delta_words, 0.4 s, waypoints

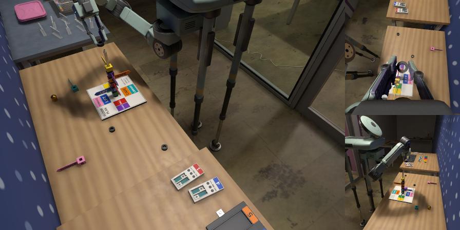R -306 536 881, 35 82 -46, -79 0 -61, 29. Base. Camera 944, 0 76 65, 100 0 0

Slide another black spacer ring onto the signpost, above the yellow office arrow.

R left 12 down 62 away 67 cw 6 close 10 B500500500
